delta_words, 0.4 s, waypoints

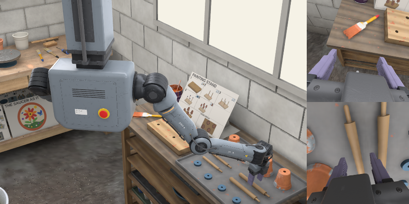R 499 1396 1714, -7 99 12, -85 0 -53, 54. L -281 1280 2318, 64 65 41, 54 1 -84, 94. Base. Camera 2300, 0 48 88, 100 1 0

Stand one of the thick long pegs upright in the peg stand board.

R right 7 down 20 near 8 tipaway 6 tipleft 4 B500500500
